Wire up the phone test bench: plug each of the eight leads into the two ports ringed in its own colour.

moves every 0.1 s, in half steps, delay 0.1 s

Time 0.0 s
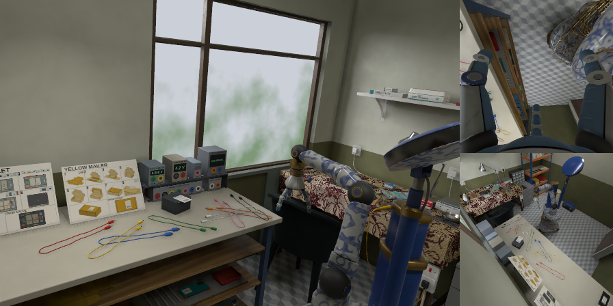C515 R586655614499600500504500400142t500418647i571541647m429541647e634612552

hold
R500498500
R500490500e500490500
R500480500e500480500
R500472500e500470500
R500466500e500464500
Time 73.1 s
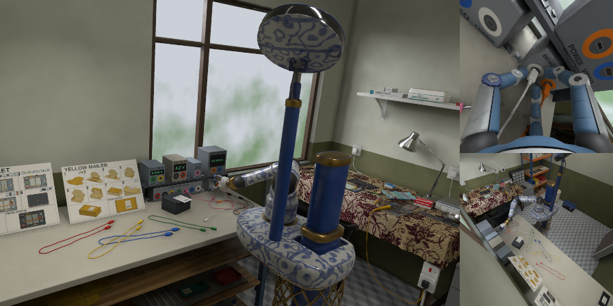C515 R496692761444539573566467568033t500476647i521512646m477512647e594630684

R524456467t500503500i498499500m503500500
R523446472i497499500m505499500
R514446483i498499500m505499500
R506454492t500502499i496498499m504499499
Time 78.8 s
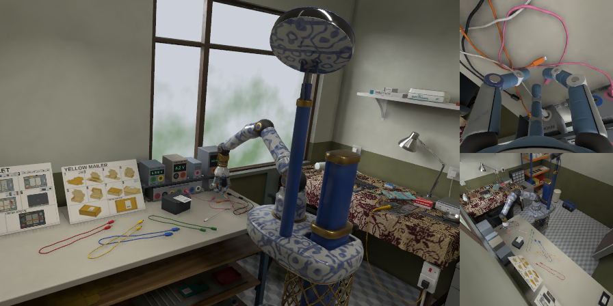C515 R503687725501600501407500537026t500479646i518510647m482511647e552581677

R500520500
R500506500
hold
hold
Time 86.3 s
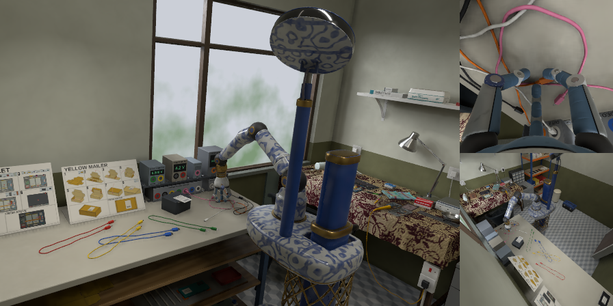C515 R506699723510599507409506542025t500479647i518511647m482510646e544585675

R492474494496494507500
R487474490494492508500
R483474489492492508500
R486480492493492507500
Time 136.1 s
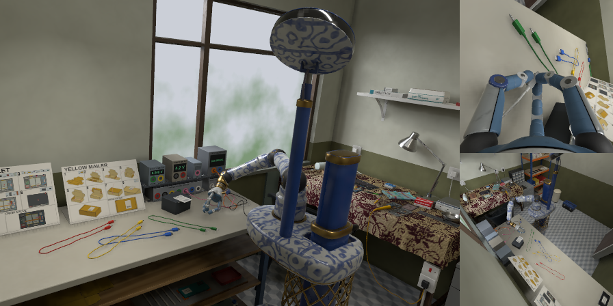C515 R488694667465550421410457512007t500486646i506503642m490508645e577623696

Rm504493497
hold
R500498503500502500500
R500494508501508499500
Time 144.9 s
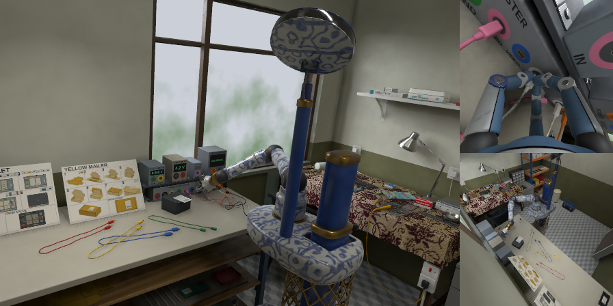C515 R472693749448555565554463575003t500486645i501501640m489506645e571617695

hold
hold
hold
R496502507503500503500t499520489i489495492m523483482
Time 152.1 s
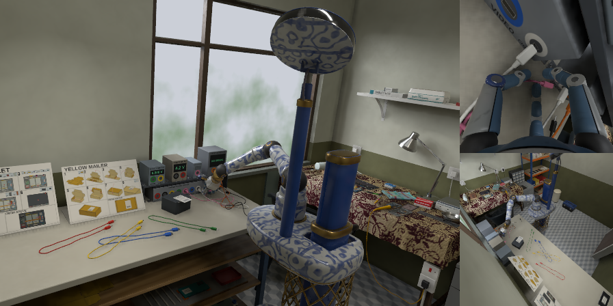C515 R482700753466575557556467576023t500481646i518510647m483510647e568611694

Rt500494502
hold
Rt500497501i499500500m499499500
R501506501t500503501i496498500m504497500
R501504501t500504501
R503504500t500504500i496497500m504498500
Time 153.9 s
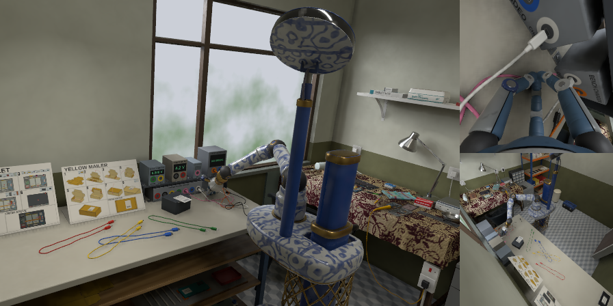C515 R487700748465574557554466577000t500494649i507504650m494504649e574609694

R523498477500494500500t500526483i469482474m531482474
R521498479500496500500t500525484
R520500477499496501500
R520500477499496501500e528498500
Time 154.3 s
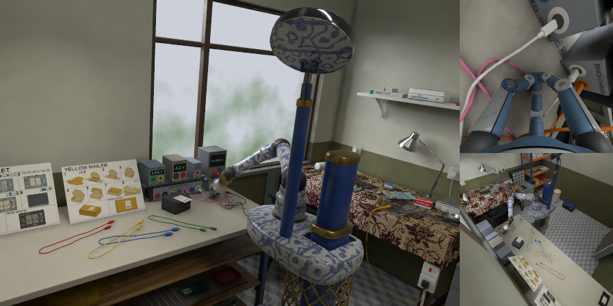C515 R492700743462574556551466579000t500495648i505504648m495504648e580607694

R520500477500494500500e528500500
R521500479499494499500
R521498476499496499500t500501499i498498498m502498498
R520498477500496500500
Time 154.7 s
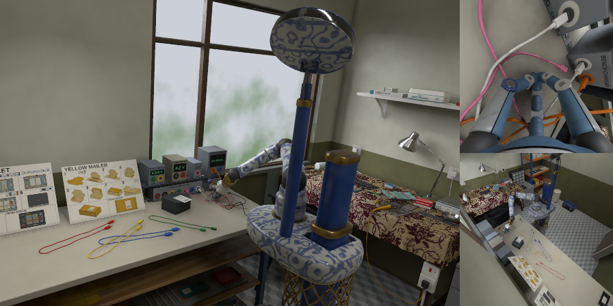C515 R496700738460574554548467581000t500495648i505504648m495504648e586606694

R517500480500496500500t500501499
R513500487t500521488i475484481m526484481
R506500494500498500500t500527483i468481474m532481474
Rt500526484
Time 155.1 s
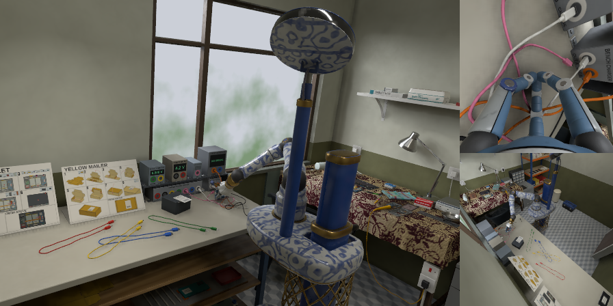C515 R500700734459574553546467583000t500494648i506504648m494504648e590605694

R500500500
Ri470481475
hold
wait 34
R500486500t500523485i471482476m530482476
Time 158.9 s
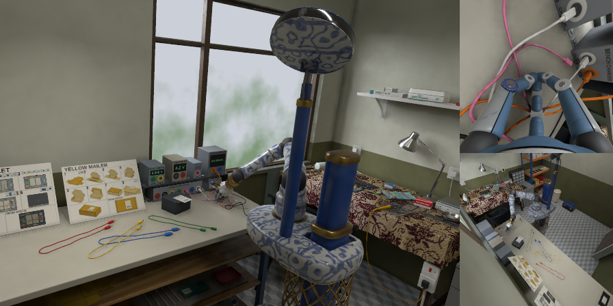C515 R500700734459574552545467583000t500496648i505504648m495504648e590605694

R497470500501500501500t500512491i483488485m518488485
R493466499508500506500t500494497i501499495m499499495
R486472500514500511500t500485499i512506498m488506498e520520503
R476480501518500516500t500486500i512507500e520544508
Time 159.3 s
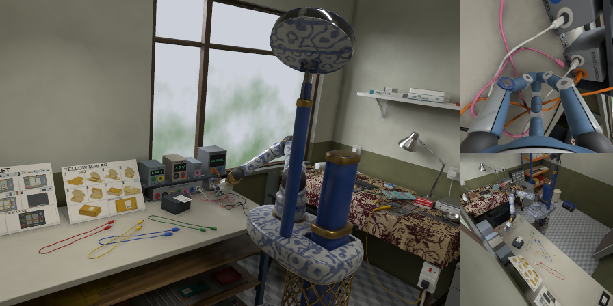C515 R499695733457571555546465581000t500492646i507504646m493503646e591602693

R467486501521500516500e510552510
R462494504520500514500
R458502506516500513500
R458506509514500511500
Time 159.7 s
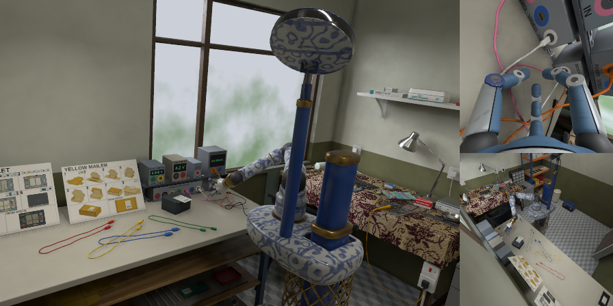C515 R491692734450558564550459576025t500479647i517510647m483510646e592612695

R456506507513500510500
R462506507511500508500
R469504506510500507500
R482502504
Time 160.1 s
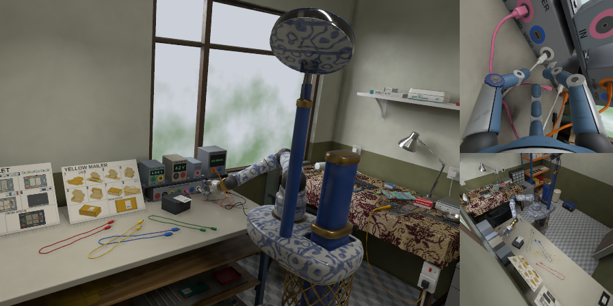C515 R483693736446549569553456573025t500479647i518510647m483510646e586621696

hold
R500500500
hold
hold
R493500507501502501500
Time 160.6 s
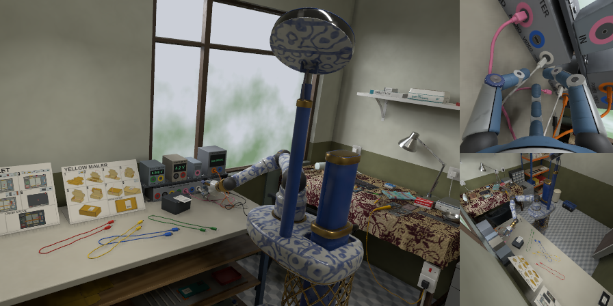C515 R481693737446547569553456572025t500479647i518510647m482510646e585623696

R487502516504504504500
R484502518504504504500
R483502520504504504500
R483502520504506504500e484526499
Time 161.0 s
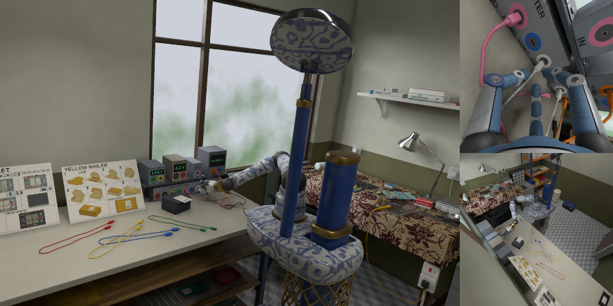C515 R478693740446544572556455570025t500479647i518510647m482510646e582625696

R482502518506506503500
R484502516
R489502514501502501500
R492500514
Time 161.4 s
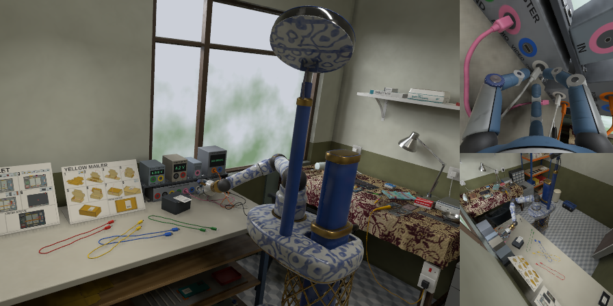C515 R475694744448541575559454567025t500479647i518510647m482510646e578629696

R492502511501500501500
R492502511
R492500511
hold
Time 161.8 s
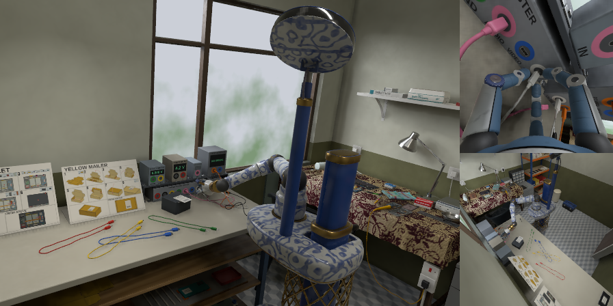C515 R473694747448540575560455566025t500479647i518510647m482510646e576630696

R499500501
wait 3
R501500501
Rt500503500i497498500m502499500
Rt500505500i495497500m504498500
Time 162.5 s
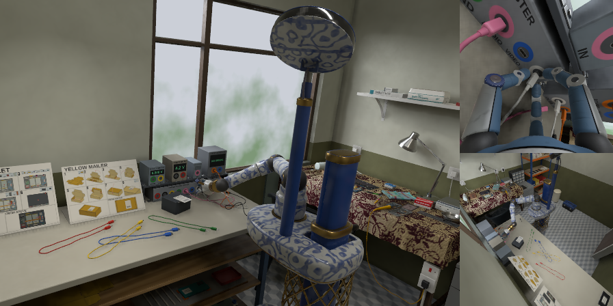C515 R473694747448540575560455566025t500479647i518510647m482510646e576630696

Rt500505500m504498500
Rt500505500i495497500m504498500
Rt500505500i495497500m504498500
Rt500500499i495497500m501500500
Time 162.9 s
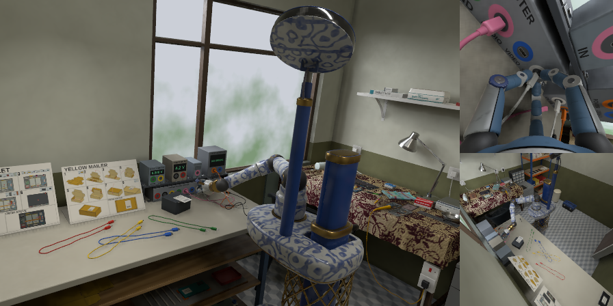C515 R473694748448540575560455566015t500484647i513508647m486508647e576630696

Ri495497500
Rt500499499i495497499m500499499
Rm501499499
Rt500504499i496498497m505496498
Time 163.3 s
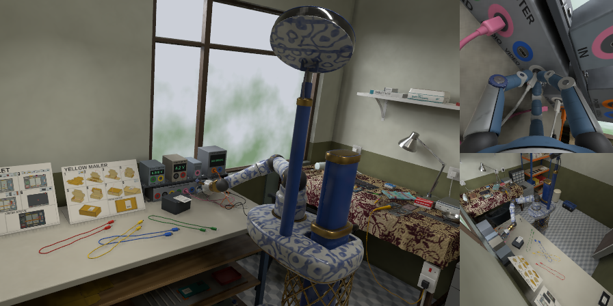C515 R473694748448540575560455566011t500484646i507504647m487508647e576630696

Rt500507497i493496495m509494495
Rt500508497i493496495m510494495
hold
Rt500506497i497498498m507494496
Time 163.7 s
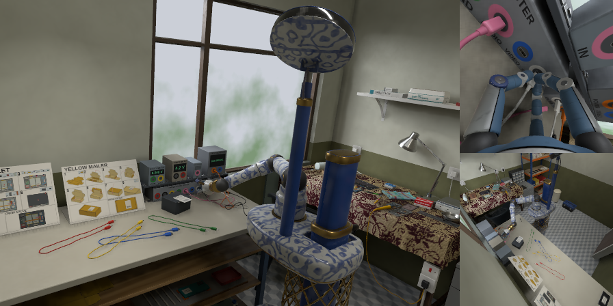C515 R473694748448540575560455566005t500486646i503502644m489508646e576630696

Rt500504498i498499499m505495497
hold
hold
hold
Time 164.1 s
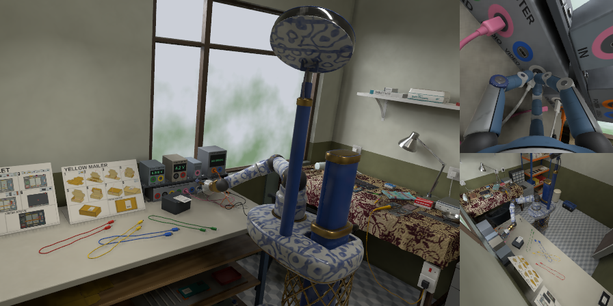C515 R473694748448540575560455566005t500486646i503502644m489508646e576630696

R499498501497500497500t500508496i494496496m509492495
R497498503496500496500t500512494i489494493m513489492
R497498503494500497500m514489491
R499498504494500497500t500514493i488493491m516488489
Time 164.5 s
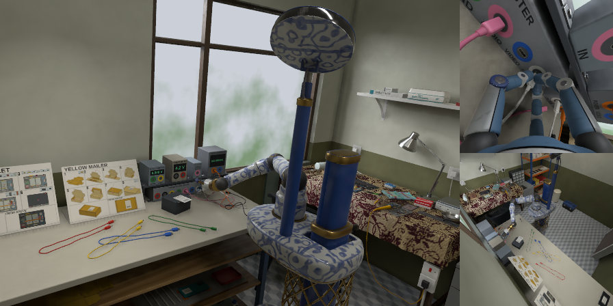C515 R472694748449543574559455567004t500486646i503502644m489507646e575629696

Rt500515492i486492490m518487488
R497500506499500499500t500517491i485491488m520486486
hold
hold
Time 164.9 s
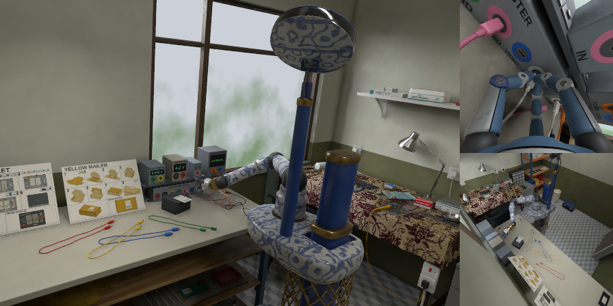C515 R472694748449545573559456568003t500487646i502501644m489507646e575627696

hold
R497502506500498500500
R496502507500496500500t500520488i482489485m524483482
R497502508500496500500t500521487i481488484m525482480
R496502510500496500500
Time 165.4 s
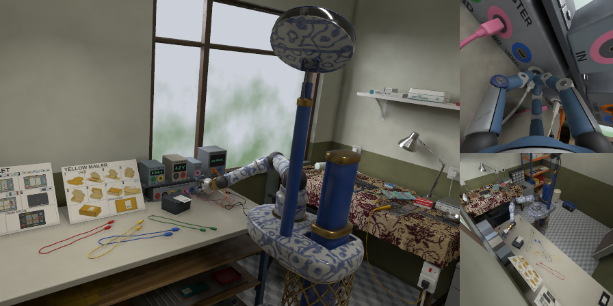C515 R472694748448545573558455568003t500487646i502501643m489507646e575627696

hold
hold
R494504508500504500500
R493504507500508500500
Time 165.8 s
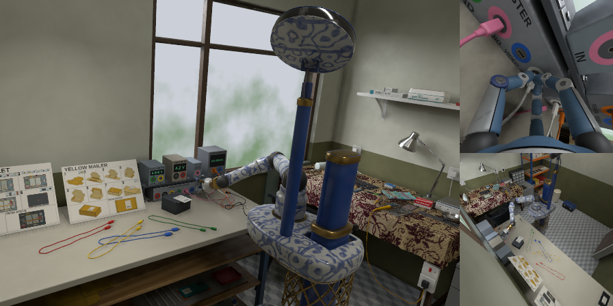C515 R472693748447545572556455570002t500487645i501501643m490507645e576626696

R493504507500510500500
R493504507500508500500
hold
Ri483489485m524481480
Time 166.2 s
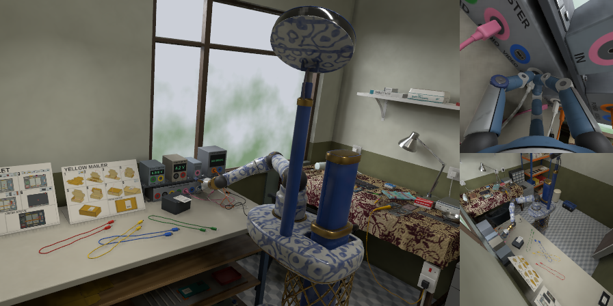C515 R472693748450545574560455567002t500487645i501501643m490507645e573627695

R497504508500498500500
R497504508500494500500
hold
hold
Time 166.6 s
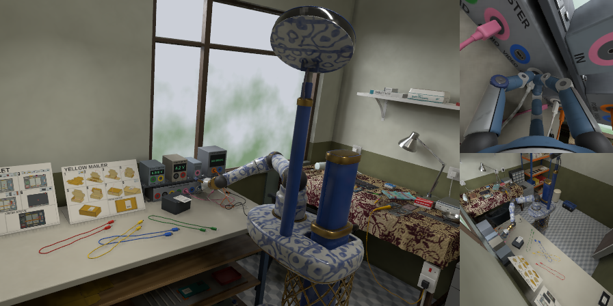C515 R472693748450545574559455567002t500487645i501501643m490507645e574626696

hold
R494504508t500522486i482488484m526479478
Rt500523485i481488484m526479477
R494504511
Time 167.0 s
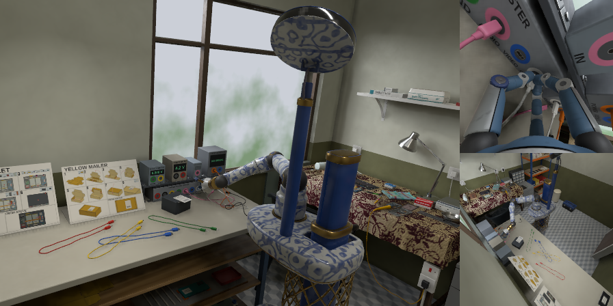C515 R472693749449545573558455568002t500487645i501501643m489507645e574626696

hold
R494504511
R493504513
Ri483489485m526478477
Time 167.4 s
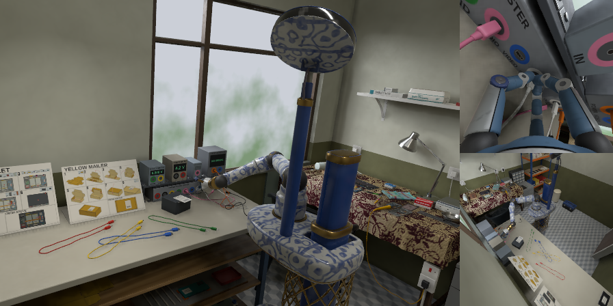C515 R472693749449545573558455568001t500488645i500501642m489507645e574626696

hold
R493506513
Ri484490487
Rt500522487i480488481m528483478
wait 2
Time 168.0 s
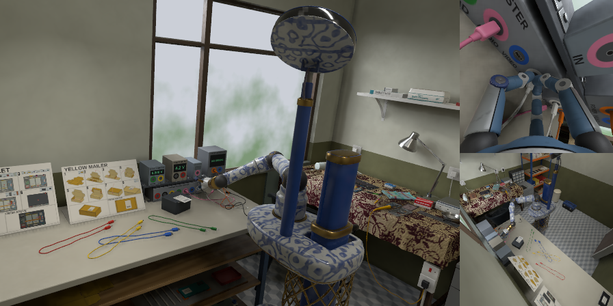C515 R471693749449545573558455568001t500488645i499500642m489507645e573626696

R494506506504500504500t500517490i485491487m520483483
R496506504511500508500t500519489i484491486m521482482
R496506504513500510500t500495502i510505507m493498503e510542499
R497506506508500506500t500499503i507504507m497496503
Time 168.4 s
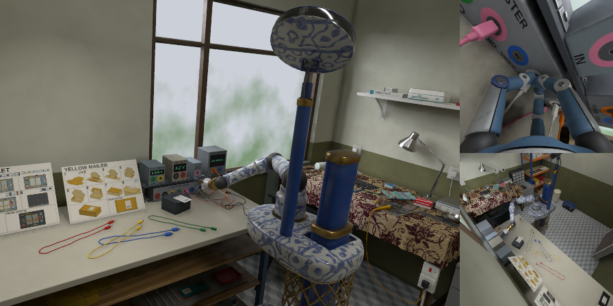C515 R471693750448541575560455566000t500489644i497498640m495509643e574629695

Ri508505506
R497502508501500501500t500498501i508505505
Rm500494502
hold
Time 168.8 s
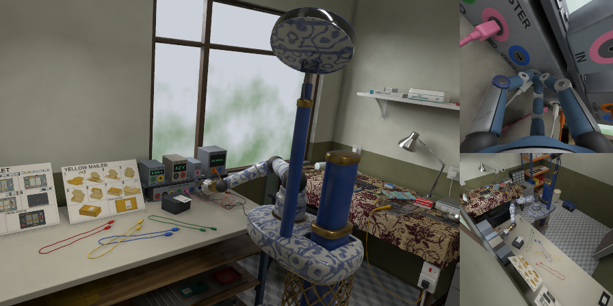C515 R471694749447537576561454565002t500487647i502501645m494508645e575633695

Rm501496501
Rt500502499i500503501
R499502501t500512494i487496492m511491492
Rt500521489i477490483m521485483
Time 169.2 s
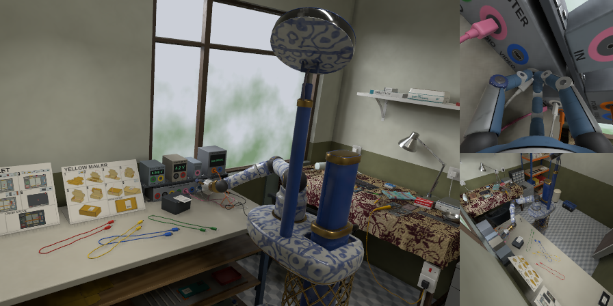C515 R472694750447537577561454564003t500484647i505500645m495506646e575633695

Rt500524485i471487475m527482474
Rm526482476
Ri472488476
Rt500521487
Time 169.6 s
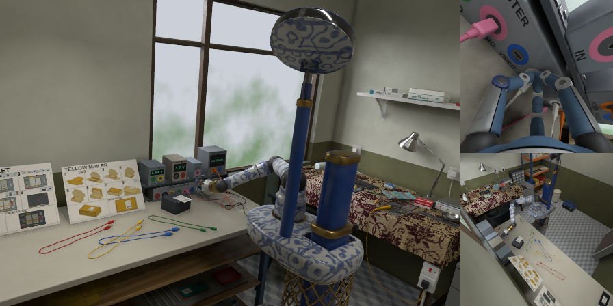C515 R472694750447537577561454564000t500490645i505498644m497505644e575633695

Rt500496502i500505502m496499502
R500496500t500497501i499504501m497499501
R501494499t500505497i490498495m507493495
R504490496t500514493i482493488m518488487
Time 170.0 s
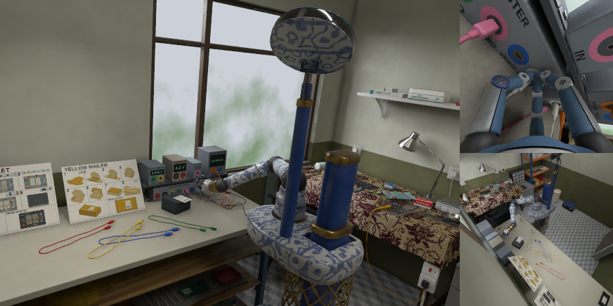C515 R472694749447537577561454564002t500487646i505499645m494505646e576632695

R507488490t500514493
R510490487t500505497i492499494m508495494
R511492486t500495501i506507500m494503500
R513496484t500490502i512511502m487507502
